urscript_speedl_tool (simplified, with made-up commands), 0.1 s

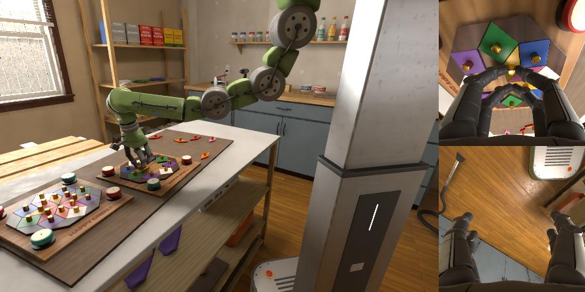R 773 294 1108, 0 100 0, -98 0 -20, 126, tips 18 -74 147, 18 74 147, -18 74 147, -18 -74 147. L -287 395 785, 11 98 17, -83 0 55, 8, tips 19 11 146, 18 -13 146, -18 -4 147, -18 7 147. Base. Camera 442, 1 37 93, 100 -2 0

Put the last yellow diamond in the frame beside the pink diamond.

right: speedl(in_tool([0.000, 0.000, 0.000, 0.00, 0.00, 0.00]), a=5)
right: rq_move(0)
right: set_thumb([0.000, 0.000, 0.000])
right: set_index([0.000, 0.000, 0.000])
right: set_middle([0.000, 0.000, 0.000])
right: set_ring([0.000, 0.000, 0.000])
left: speedl(in_tool([0.000, 0.000, 0.000, 0.00, 0.00, 0.00]), a=5)
left: rq_move(255)
left: set_thumb([0.000, 0.038, 0.019])
left: set_index([0.000, -0.059, 0.024])
left: set_middle([0.000, -0.068, 0.035])
left: set_ring([0.000, 0.064, 0.034])
set_base([0.000, 0.000, 0.00])
